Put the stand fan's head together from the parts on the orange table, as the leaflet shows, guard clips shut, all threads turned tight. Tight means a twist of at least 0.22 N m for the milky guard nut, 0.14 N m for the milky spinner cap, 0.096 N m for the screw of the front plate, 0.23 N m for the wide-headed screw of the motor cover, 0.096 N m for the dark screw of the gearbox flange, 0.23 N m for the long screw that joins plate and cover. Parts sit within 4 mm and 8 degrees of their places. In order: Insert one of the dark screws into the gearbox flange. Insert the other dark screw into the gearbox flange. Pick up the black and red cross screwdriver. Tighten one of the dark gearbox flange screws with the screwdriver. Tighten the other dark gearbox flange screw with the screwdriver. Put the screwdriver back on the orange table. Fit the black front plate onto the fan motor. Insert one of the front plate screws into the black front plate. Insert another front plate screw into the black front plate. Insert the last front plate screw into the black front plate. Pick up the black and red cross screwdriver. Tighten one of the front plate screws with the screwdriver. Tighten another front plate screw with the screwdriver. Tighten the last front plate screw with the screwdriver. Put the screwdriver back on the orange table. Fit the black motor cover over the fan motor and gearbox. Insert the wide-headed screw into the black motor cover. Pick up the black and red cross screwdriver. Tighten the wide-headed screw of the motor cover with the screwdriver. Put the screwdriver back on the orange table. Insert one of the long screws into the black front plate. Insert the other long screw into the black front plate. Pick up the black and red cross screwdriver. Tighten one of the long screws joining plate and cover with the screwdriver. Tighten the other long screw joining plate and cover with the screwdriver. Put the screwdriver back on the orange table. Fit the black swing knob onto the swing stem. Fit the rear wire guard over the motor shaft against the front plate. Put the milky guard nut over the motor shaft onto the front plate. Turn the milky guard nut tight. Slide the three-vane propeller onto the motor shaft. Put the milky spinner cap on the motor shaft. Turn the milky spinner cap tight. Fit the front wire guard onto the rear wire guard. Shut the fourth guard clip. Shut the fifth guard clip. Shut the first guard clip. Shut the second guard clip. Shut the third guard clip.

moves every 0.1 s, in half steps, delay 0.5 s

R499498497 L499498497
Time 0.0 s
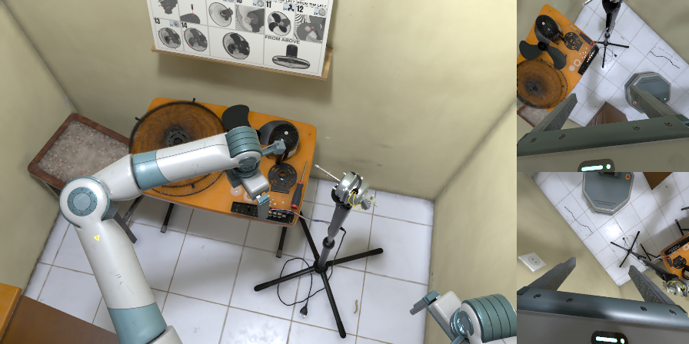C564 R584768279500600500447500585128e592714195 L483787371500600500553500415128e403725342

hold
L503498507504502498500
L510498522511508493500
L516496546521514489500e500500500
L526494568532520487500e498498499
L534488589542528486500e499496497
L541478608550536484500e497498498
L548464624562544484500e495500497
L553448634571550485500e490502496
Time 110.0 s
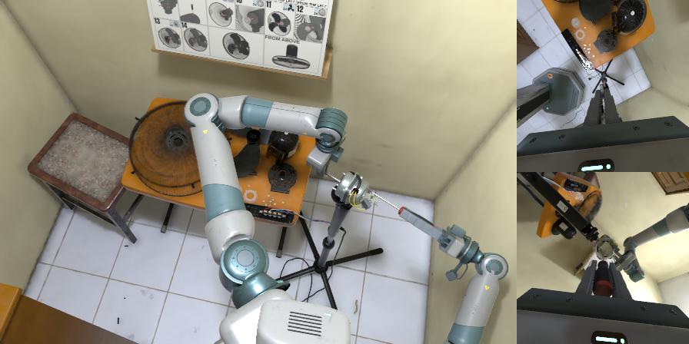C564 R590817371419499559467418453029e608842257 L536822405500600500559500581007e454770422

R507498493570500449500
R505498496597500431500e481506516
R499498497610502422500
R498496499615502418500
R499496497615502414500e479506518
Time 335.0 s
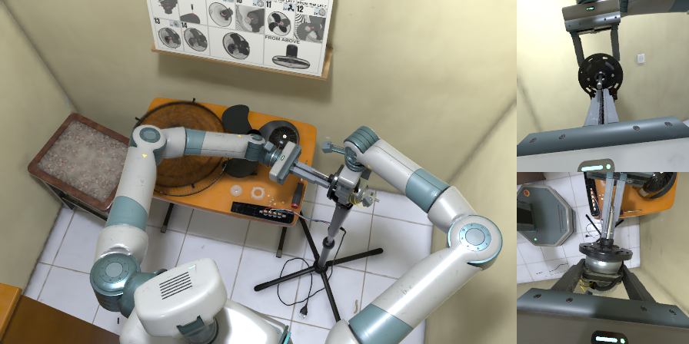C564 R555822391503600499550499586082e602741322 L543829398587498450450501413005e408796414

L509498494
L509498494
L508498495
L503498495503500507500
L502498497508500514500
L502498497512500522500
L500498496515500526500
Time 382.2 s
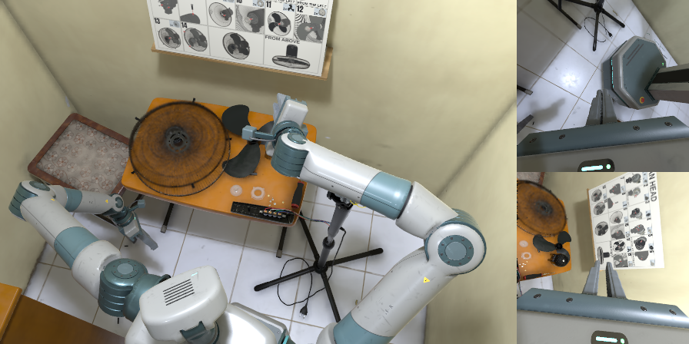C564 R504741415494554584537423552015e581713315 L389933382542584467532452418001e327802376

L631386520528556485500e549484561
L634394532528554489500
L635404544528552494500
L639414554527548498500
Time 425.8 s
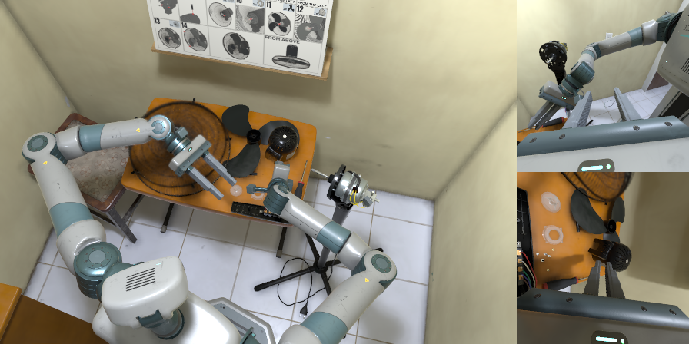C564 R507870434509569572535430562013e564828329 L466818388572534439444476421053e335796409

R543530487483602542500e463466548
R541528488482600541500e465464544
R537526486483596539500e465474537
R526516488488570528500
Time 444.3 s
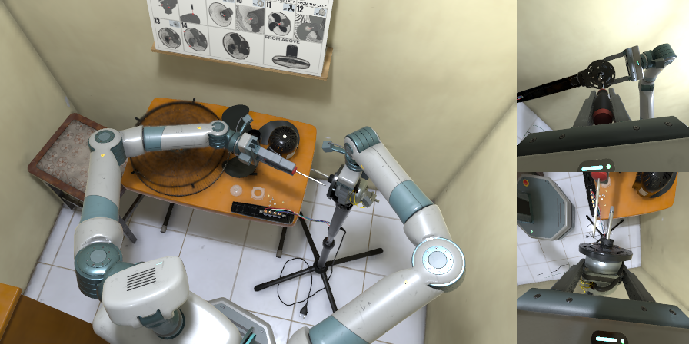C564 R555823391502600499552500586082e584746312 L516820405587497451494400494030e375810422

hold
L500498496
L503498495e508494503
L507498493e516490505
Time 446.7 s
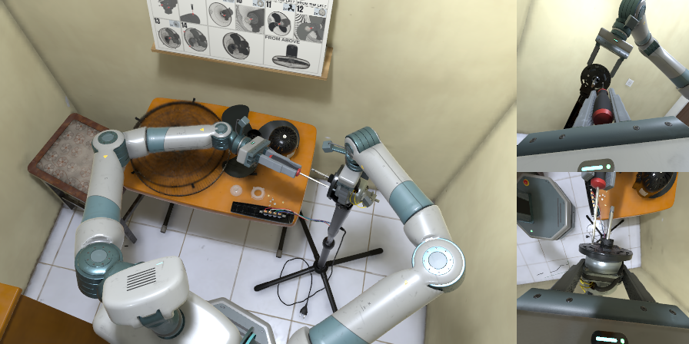C564 R555823391502600499551500586082e584746312 L518820404587498450454458422030e376816420

L504500493635496424500
L504500493635496424500
L505500496635496424500
L505500496635496424500
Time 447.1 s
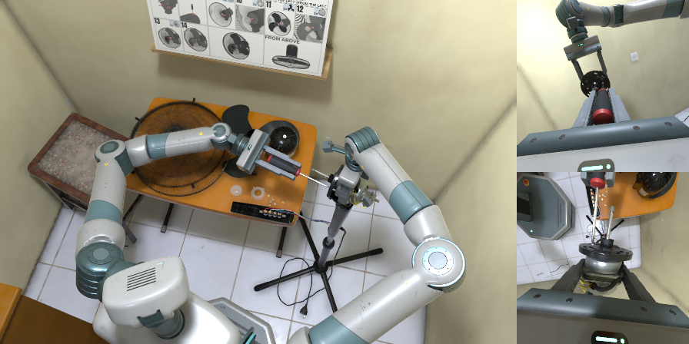C564 R555823391502600499551500586082e584746312 L518820403587498451455539419030e377825416

L505502496635496424500
L505500496635496424500
L505500496635496424500
L505500496634496426500
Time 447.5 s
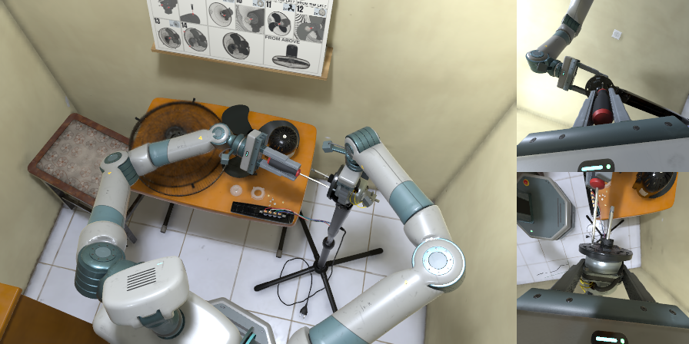C564 R555823391502600499551500586082e584746311 L518820403587498450485594470030e379834412

L507500497634496426500
L507500497635496424500
L506498499635496424500
L506498499635496424500
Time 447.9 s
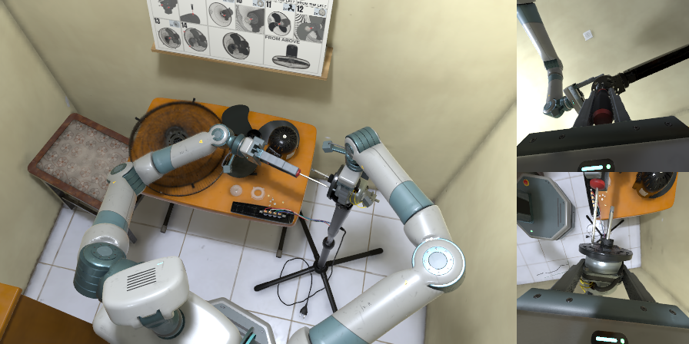C564 R555823391502600499551500586082e584746312 L518820403587498450525588540030e383843407

L504498498635496424500
L505498496635496424500
L505496496635496424500
L505496496631496426500
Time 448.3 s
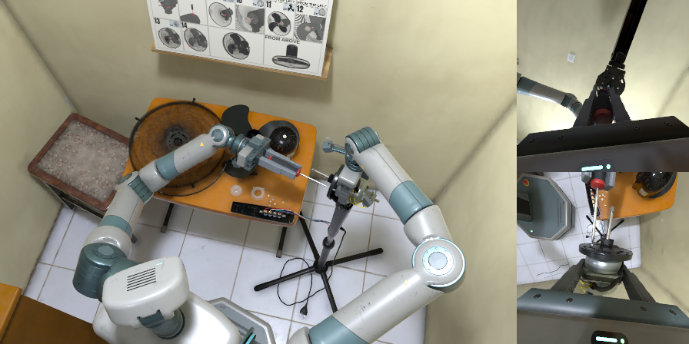C564 R555823390502600499551500586082e584746312 L518820403587498450548525584030e388850402

L505496496602496443500
L505498496563498464500
hold
hold
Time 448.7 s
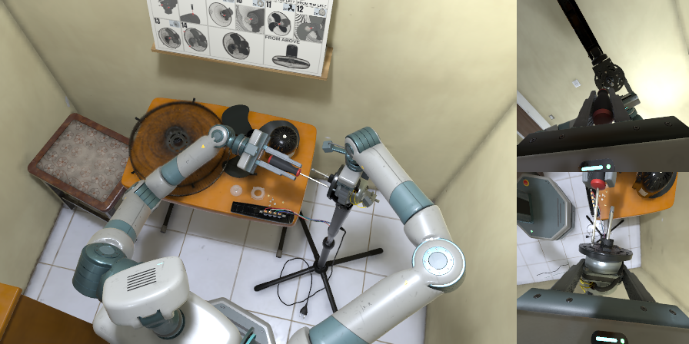C564 R555823390502600499551500586082e584746312 L518820404587498451540445573030e393856397

hold
hold
L498498499
L492498502495500504500
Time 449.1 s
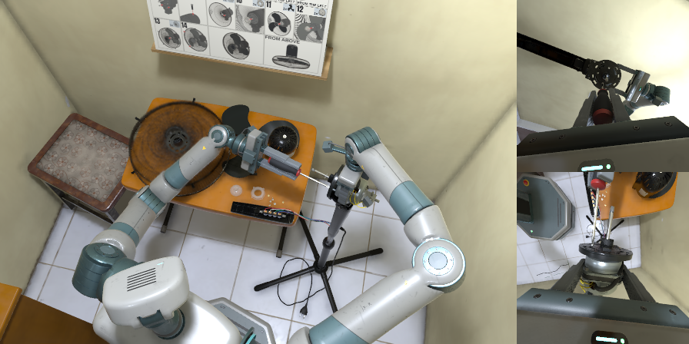C564 R555823390502600499551500586082e584746312 L518820404587498451522412542030e396858394

L492498502463500522500
L492500502427502542500
L494500501397502559500
L497500498383502566500
L497498498378502567500
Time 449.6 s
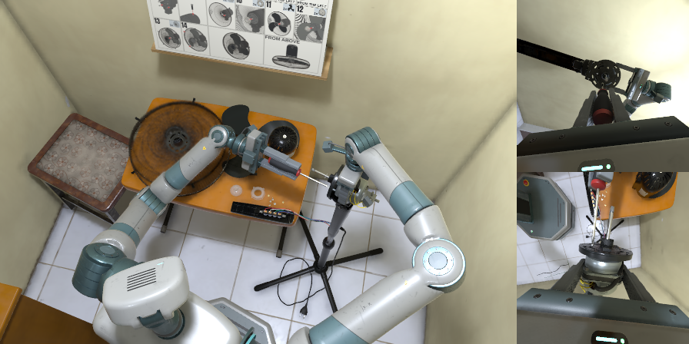C564 R555823390502600499551500586082e584746312 L518820404587498451521411541030e396858394

L498498496375502568500
L498500496375502568500
L498500496375504568500
L498498496377504569500
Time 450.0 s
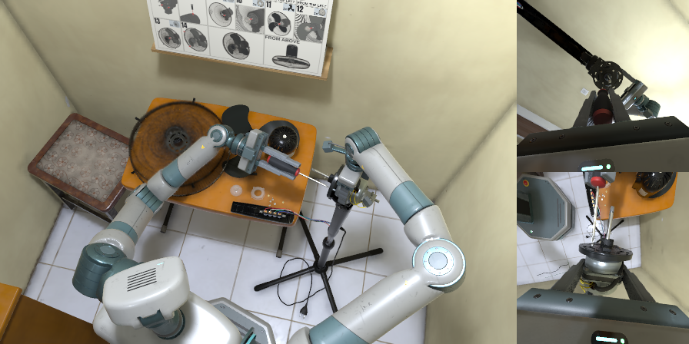C564 R555823390502600499552500586082e584746312 L518821404587498451541446574030e392856397

L498496496377504569500
L498496496376504571500
L498496496376502571500
L498496496376502571500
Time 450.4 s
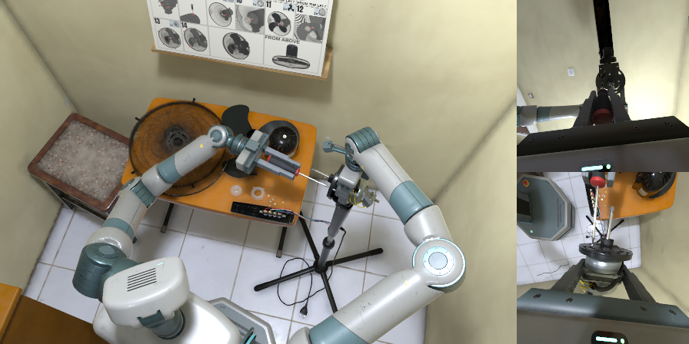C564 R555823390502600499552500586082e584746312 L517821404587498451548520585030e387851401

L498496496377502569500
L499496497377504569500
L498496499377504569500
L498496499376504571500
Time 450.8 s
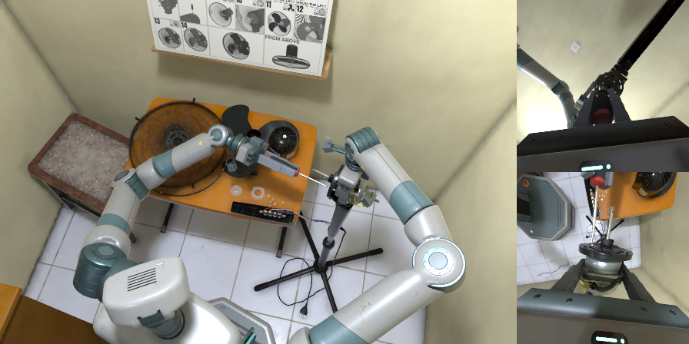C564 R555823390502600499552500586082e584746312 L517821404587498451525588540030e383844406

L498496499376502571500
L498496499376502571500
L498496499376502571500
L500496500377504569500
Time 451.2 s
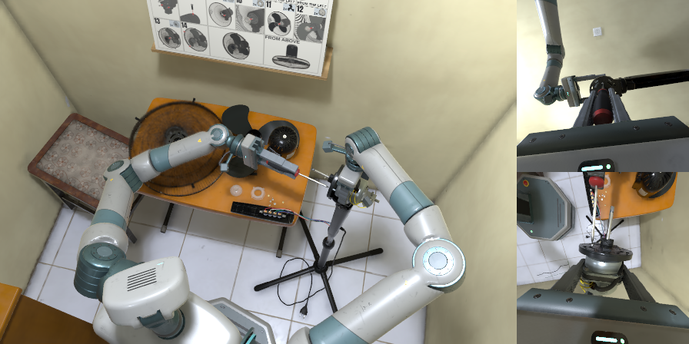C564 R555823390502600499552500586082e584746312 L517820403587498450493598483030e379837411

L500496500377504569500
L500498500377504569500
L500498500376504571500
L499498502376502571500
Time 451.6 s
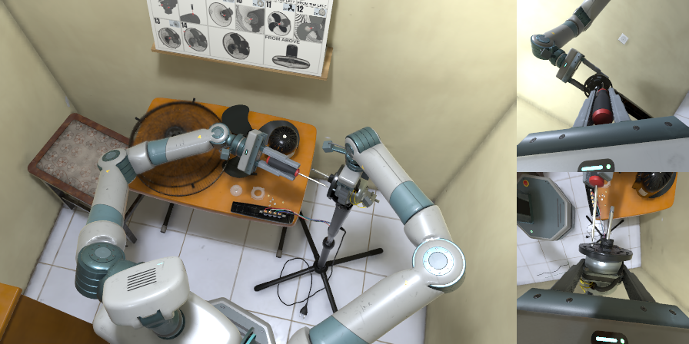C564 R555823390502600499552500586082e584746311 L517820403587498451460557428030e376828415

L500498500382502568500
L500498500414502548500
L500498500450502528500
hold
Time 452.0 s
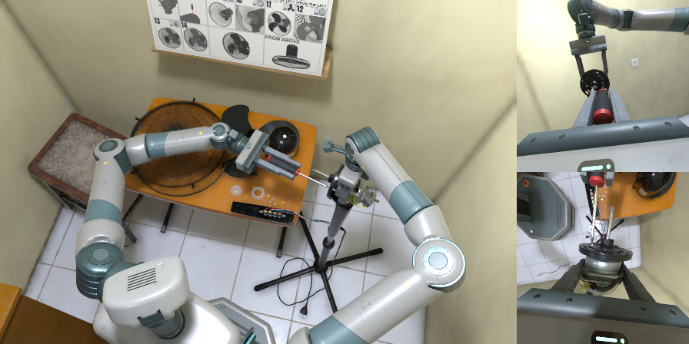C564 R555823390502600499552500586082e584746311 L517820404587498450451483415030e375819419

hold
hold
hold
L500498496
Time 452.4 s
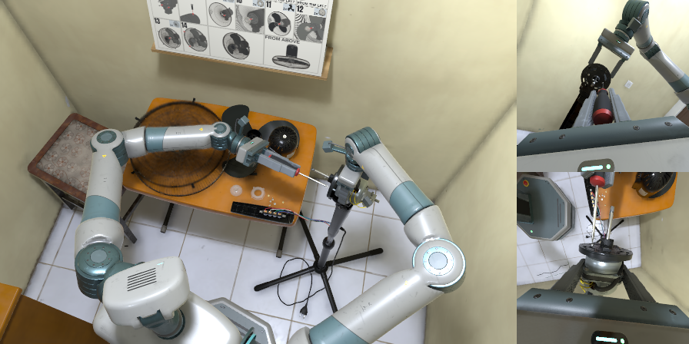C564 R555823390502600499552500586082e584746312 L517820404587498451463430439030e375812421

L503498495
L507498493
L511496490507500497500
L508496491539498479500
L505496492576498458500
L505496492605496441500
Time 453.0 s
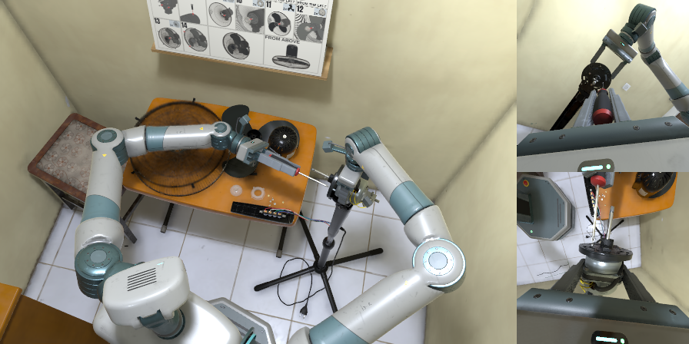C564 R555823390502600499552500586082e584746311 L517820404587498451464428441030e376811422

L504498493621496431500
L504498493625496427500
L504498493628496427500
L504500493628496427500
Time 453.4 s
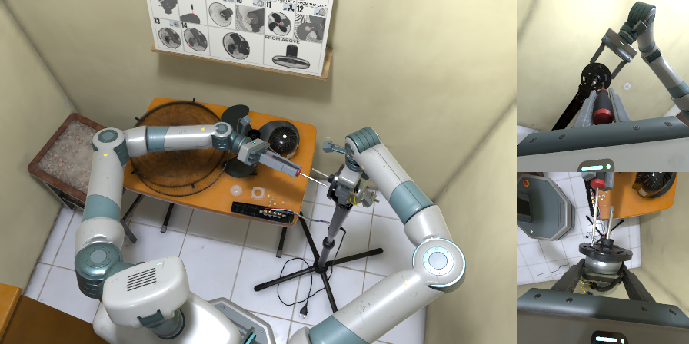C564 R555823390502600499551500586082e584746311 L518820404587498451461435434030e376813421

L504500493628496427500
L504500493628496427500
L504500493628496427500
L506500494628496427500
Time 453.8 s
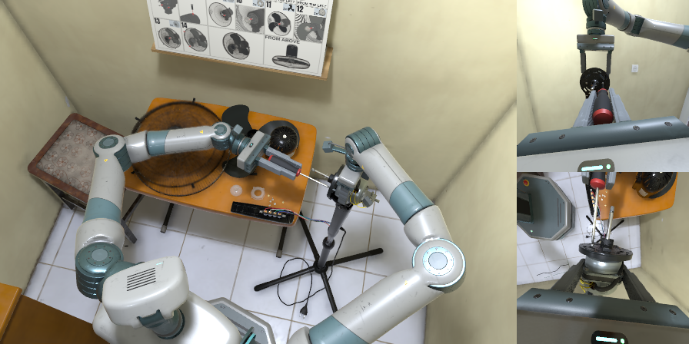C564 R555823390502600499551500586082e584746311 L518820403587498450450502413030e377821418

L506500494628496427500
L506500494628496427500
L506500494628496427500
L506500494628496427500
